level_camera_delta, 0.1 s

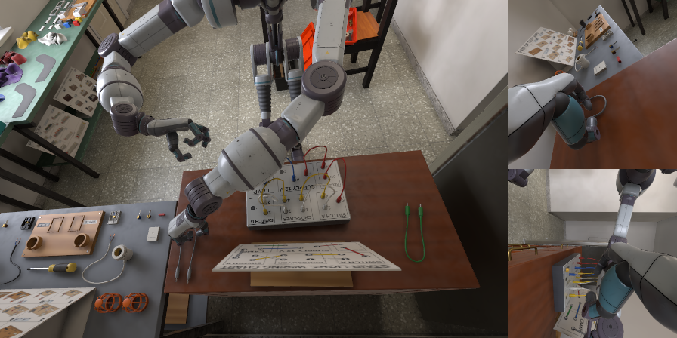R -286 618 430, 53 51 -68, 84 -19 51, 27, tips 24 25 133, 25 91 135, 8 54 93. L -334 788 192, 6 98 -20, 96 0 27, 8, tips 24 -38 133, 26 -78 136, 9 -54 93. Base. Camera 799, -14 86 49, 99 16 0

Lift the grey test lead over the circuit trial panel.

R500500500500500500501t500500500i500500500m500500500 L499506501500500500501t500500500i500500500m500500500 B500500500
